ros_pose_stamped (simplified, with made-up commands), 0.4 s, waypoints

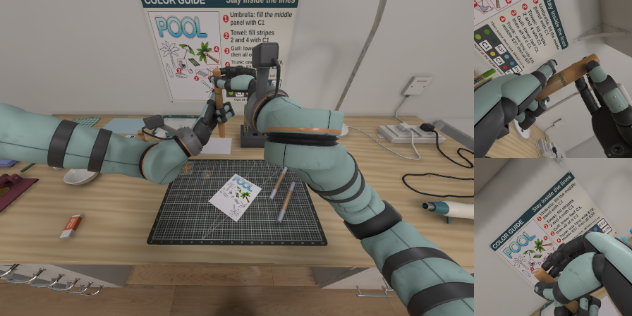R 592 32 335, 51 86 -1, 86 -51 1, 15, tips 13 24 104, 20 52 106, 5 52 106. L 586 -8 280, -3 -94 35, -100 4 4, 0, tips 55 -80 66, 19 -39 47, 4 -38 44. Base. Head 0 23. Camera 275 1 431, 72 0 -69, 0 -100 0
right_pose: {position: {x: 0.5922, y: 0.0320, z: 0.3351}, orientation: {x: -0.615, y: -0.356, z: -0.613, w: 0.346}}
right_gripper: {position: 0.0150}
right_thumb: {thumb_x: 0.0131, thumb_y: 0.0242, thumb_z: 0.1045}
right_index: {index_x: 0.0197, index_y: 0.0519, index_z: 0.1057}
right_middle: {middle_x: 0.0053, middle_y: 0.0517, middle_z: 0.1058}
left_pose: {position: {x: 0.5862, y: -0.0081, z: 0.2799}, orientation: {x: 0.405, y: -0.400, z: 0.562, w: 0.601}}
left_gripper: {position: 0.0000}
left_thumb: {thumb_x: 0.0548, thumb_y: -0.0801, thumb_z: 0.0663}
left_index: {index_x: 0.0194, index_y: -0.0389, index_z: 0.0473}
left_middle: {middle_x: 0.0038, middle_y: -0.0379, middle_z: 0.0443}
base: {forward: 0.0000, left: 0.0000, turn_left: 0.000}
head: {pan: 0.001, tilt: 0.400}

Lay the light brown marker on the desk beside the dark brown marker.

right_pose: {position: {x: 0.5921, y: 0.0320, z: 0.3352}, orientation: {x: -0.615, y: -0.356, z: -0.613, w: 0.346}}
right_gripper: {position: 0.0000}
right_thumb: {thumb_x: 0.0131, thumb_y: 0.0330, thumb_z: 0.1028}
right_index: {index_x: 0.0197, index_y: 0.0443, index_z: 0.1052}
right_middle: {middle_x: 0.0055, middle_y: 0.0444, middle_z: 0.1039}
left_pose: {position: {x: 0.5861, y: -0.0080, z: 0.2800}, orientation: {x: 0.405, y: -0.400, z: 0.562, w: 0.601}}
left_thumb: {thumb_x: 0.0543, thumb_y: -0.0799, thumb_z: 0.0668}
left_index: {index_x: 0.0196, index_y: -0.0424, index_z: 0.0457}
left_middle: {middle_x: 0.0038, middle_y: -0.0428, middle_z: 0.0430}
